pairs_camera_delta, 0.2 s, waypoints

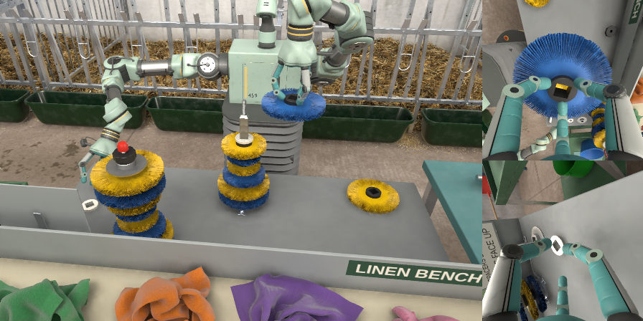R -499 70 1233, -31 94 -14, 64 31 70, 56, tips 0 -28 147, 7 4 146, -62 37 147. L 138 -168 952, 0 82 57, 35 53 -77, 43, tips 0 28 146, 25 -15 146, -26 -15 146. Base. Camera 807, 0 -82 -57

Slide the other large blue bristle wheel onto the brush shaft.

R: position x=+0 y=+0 z=+0 grip=-1 thumb thumb_x=+0 thumb_y=+0 thumb_z=+0 index index_x=+0 index_y=+0 index_z=+1 middle middle_x=+0 middle_y=+0 middle_z=+0 | L: position x=-56 y=-23 z=+15 rotation rx=+0.0 ry=-7.1 rz=-5.0 grip=-15 thumb thumb_x=+0 thumb_y=-28 thumb_z=-14 index index_x=-33 index_y=+20 index_z=-21 middle middle_x=+34 middle_y=+21 middle_z=-21 | base forward=+0 left=+0 turn_left=+0.0
